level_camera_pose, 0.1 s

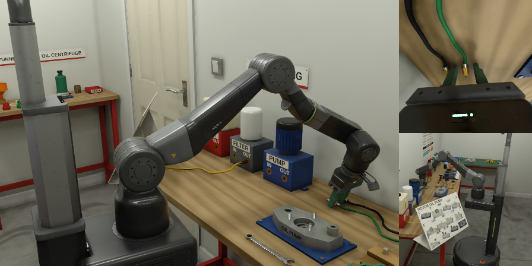R 432 635 1219, -19 94 28, -83 -1 -55, 38. Base. Camera 651, -1 30 95, 100 3 0
R608659555481594528417499445038 B500500500

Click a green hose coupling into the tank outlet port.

R608659555481594528417499445000
